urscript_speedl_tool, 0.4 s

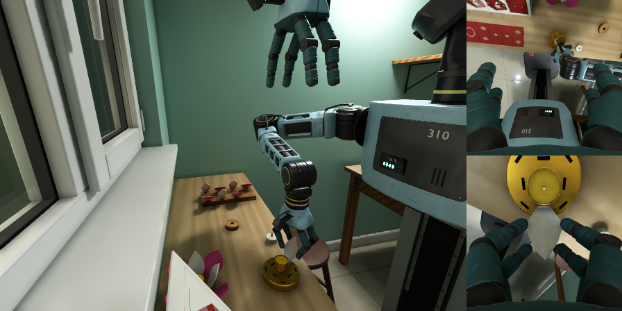R 162 430 507, 1 100 2, -67 -1 74, 37, tips 19 -27 131, 19 27 131, -19 23 131, -19 -24 130. L 110 -13 391, 0 100 0, -29 0 96, 112, tips 19 66 131, 19 -66 131, -19 -66 131, -19 66 131. Base. Camera 498, -1 30 95, 100 3 0

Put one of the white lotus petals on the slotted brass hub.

speedl(in_tool([0.003, -0.001, 0.015, 0.00, 0.00, 0.00]), a=5) # right
rq_move(204) # right
set_thumb([0.000, 0.000, 0.000]) # right
set_index([0.000, 0.000, 0.000]) # right
set_middle([0.000, 0.000, 0.000]) # right
set_ring([0.000, 0.000, 0.000]) # right
speedl(in_tool([0.000, 0.000, 0.000, 0.00, 0.00, 0.00]), a=5) # left
rq_move(0) # left
set_thumb([0.000, 0.000, 0.000]) # left
set_index([0.000, 0.000, 0.000]) # left
set_middle([0.000, 0.000, 0.000]) # left
set_ring([0.000, 0.000, 0.000]) # left
set_base([0.000, 0.000, 0.000])
